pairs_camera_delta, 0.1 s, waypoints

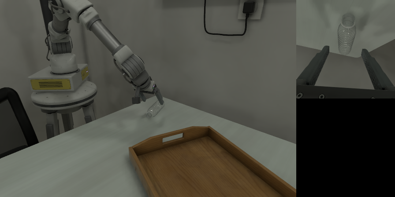R 20 9 862, 29 47 83, -90 -16 40, 73. Camera 425, -2 -92 -40

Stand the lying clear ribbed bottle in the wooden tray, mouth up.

position x=+1 y=+1 z=+1 rotation rx=+0.2 ry=-0.2 rz=-0.2 grip=+1
